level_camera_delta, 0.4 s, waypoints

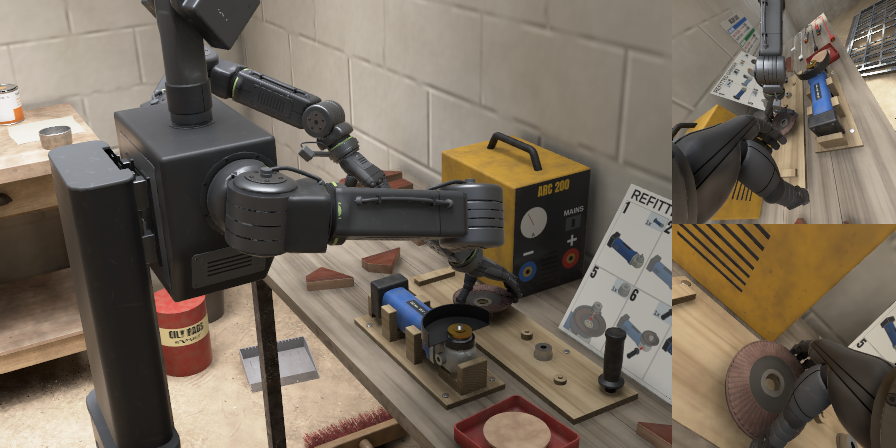R 244 824 1431, 0 100 0, 91 0 43, 81, tips 12 -20 98, 18 101 97, 3 98 100, -10 92 101, -24 91 83. L 24 676 1551, 0 100 0, -84 0 55, 62, tips 13 -2 104, 17 -76 105, 3 -77 105, -10 -77 102, -23 -76 91. Base. Camera 856, -2 41 91, 100 5 0

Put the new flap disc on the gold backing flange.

R499445498501500500500t499520506i499483506m500491502r501496501 L500500500500500500501t500500500i500500500r500500500l500498499 B500500500
